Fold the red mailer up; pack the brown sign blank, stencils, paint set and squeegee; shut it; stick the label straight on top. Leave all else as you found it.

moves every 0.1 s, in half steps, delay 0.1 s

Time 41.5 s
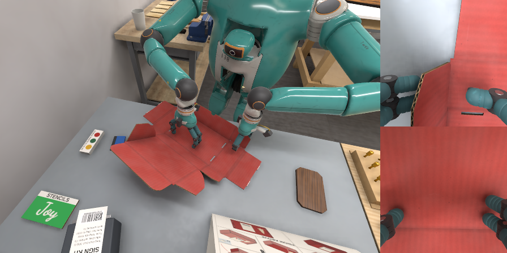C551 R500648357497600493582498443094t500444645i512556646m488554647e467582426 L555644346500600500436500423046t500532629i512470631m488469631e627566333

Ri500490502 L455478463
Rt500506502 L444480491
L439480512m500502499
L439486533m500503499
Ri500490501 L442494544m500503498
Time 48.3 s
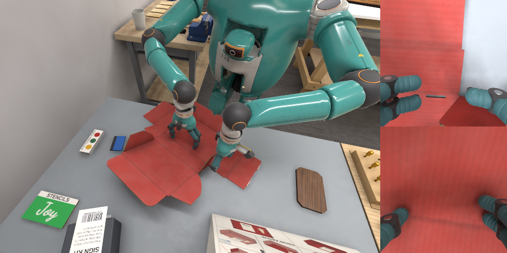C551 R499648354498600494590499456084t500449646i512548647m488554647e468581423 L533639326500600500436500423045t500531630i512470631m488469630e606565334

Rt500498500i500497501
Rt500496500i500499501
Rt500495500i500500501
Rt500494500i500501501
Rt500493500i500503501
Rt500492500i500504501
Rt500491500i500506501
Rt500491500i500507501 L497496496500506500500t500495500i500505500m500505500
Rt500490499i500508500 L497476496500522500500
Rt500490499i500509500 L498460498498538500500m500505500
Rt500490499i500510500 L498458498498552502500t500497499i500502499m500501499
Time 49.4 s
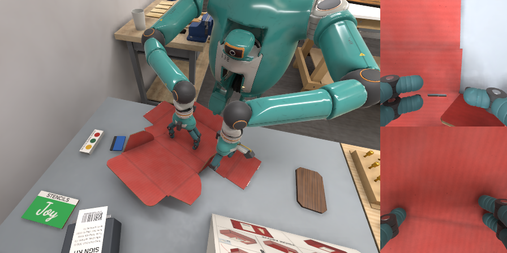C551 R499648353499600494590498456087t500447646i512548647m488554647e468581423 L533637325500600500430499428039t500528630i512473631m488472630e606564333

Rt500489499i500511500 L498462498498558502500t500501500i500501500m500501500
Ri500512500 L497462496498558500500t500500499i500502499m500502499
Rt500488499i500513500 L495462497498558498500t500501500i500500501m500501500
Ri500514499 L491464497498560498500t500498500i500502500m500502500
Ri500515499 L485470496496560501500t500500501i500500501m500500501
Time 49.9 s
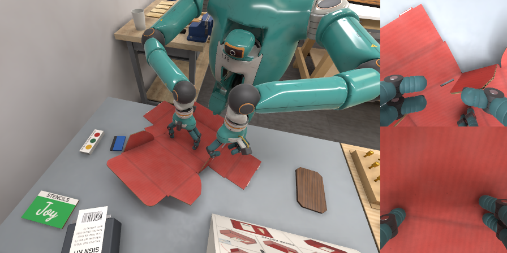C551 R499648353498600493590499456088t500446646i512549647m488554647e468581424 L533625326498600497404497474035t500527629i512475630m488475630e608557332

Rt500488498i500515498 L472480492496560501500
Rt500488498 L464494492496558499500i500499500
Ri500506499 L458506493496558499500
Ri500503500 L460518492496560499500
R487530504t500499500i500499501m500498500 L466528493496560499500
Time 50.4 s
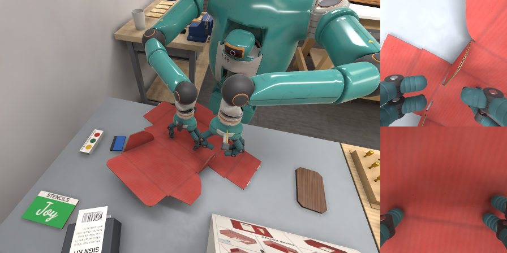C551 R499648353497600494590500456097t500444645i512562645m488554647e469581423 L525621324495600495407498536035t500526630i512475631m488475631e601556334

Rt500507501i500492502m500494501 L477538496496552499500
Rt500514501i500487502m500490501 L485554496496532499500
Rt500520500i500480502m500485500 L491562497498516500500
R490532502 L495556497
Rt500516500i500483502m500490500 L499544496t500494500i500505500m500505500
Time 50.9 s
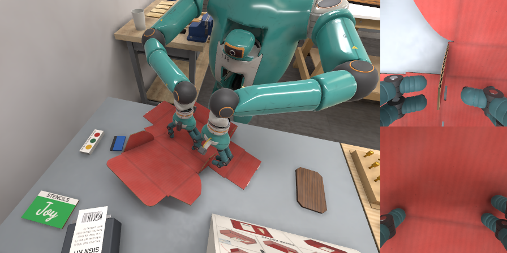C551 R498648353497600493589500455089t500448645i512560646m488548647e468581424 L521633324494600493424500565035t500527630i512475631m488475631e597563335

R496532501t500510501i500486502m500498501 L499522496
Rt500506502i500489502m500504501 Li500505500m500505500
Rt500503501i500490501m500506500 L497502496t500497500i500505500m500505500
Rt500501501i500491501m500508500 Li500505500m500505500
Rt500500501i500493501m500509500 Lt500498500i500505500m500505500
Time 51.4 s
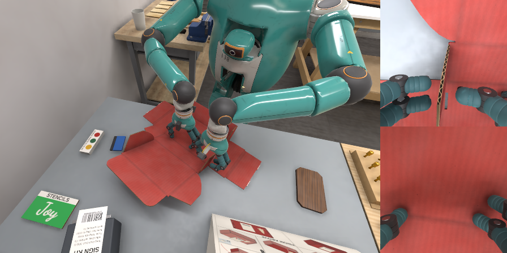C551 R498648353497600493589499455085t500448645i512558646m488543647e468581424 L521637324494600493424500564023t500521630i512481631m488481631e597564335

Rt500500501m500507500 Lt500497500i500505500m500505500
Rt500500501i500495501m500506500 Lt500496500i500505500m500505500
Rt500499501 Lt500496499i500505500m500505500
Ri500496501 Lt500496499i500505500m500505500
Lt500496500i500505500m500505500
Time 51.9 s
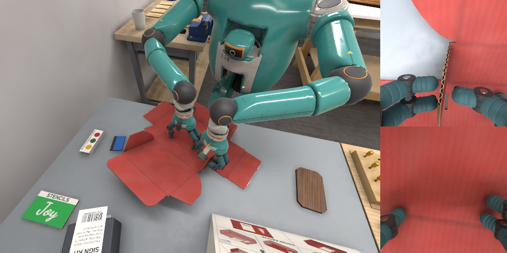C551 R499648353497600493589499455091t500447645i512557645m488552647e468581423 L521637324494600493423500564011t500516630i512488631m488488631e597564335

Rm500501500 Lt500496500i500505500m500505500
Lt500496500i500505500m500505500
Rt500499500 Lt500496500i500505500m500504500
Ri500497501m500501500 Lt500495500
Lt500497498i500503498m500503498
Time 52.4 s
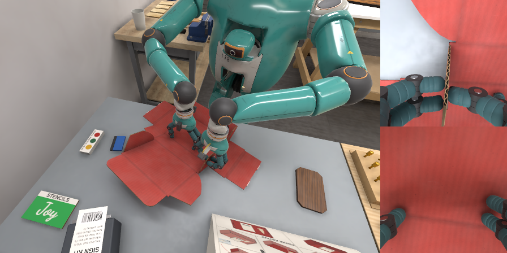C551 R499648353497600493589500455091t500446645i512557645m488553647e468581423 L521637324494600493423500564000t500511630i512494631m488494631e597564335

Rt500499501 Lt500492494i500506495m500507495
Lt500488490i500510492m500511492
hold
Lt500487491i500511494m500512493
hold
